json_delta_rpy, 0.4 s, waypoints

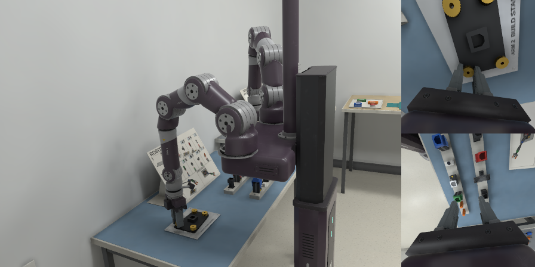R 235 -414 254, 0 1 -100, 100 -4 0, 48. L 369 142 28, 0 0 -100, -88 47 0, 25. Base. Camera -364 1106 762, 50 -82 -29, -86 -50 -8

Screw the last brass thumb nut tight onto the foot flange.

{"right": {"position": {"x": -0.3, "y": -0.2, "z": 0.0}}, "left": {"position": {"x": -0.9, "y": -1.0, "z": -0.8}, "rotation": {"roll": -0.3, "pitch": 0.3, "yaw": -50.4}, "grip": 0.07}, "base": {"forward": -0.1, "left": 0.0, "turn_left": 0.0}}
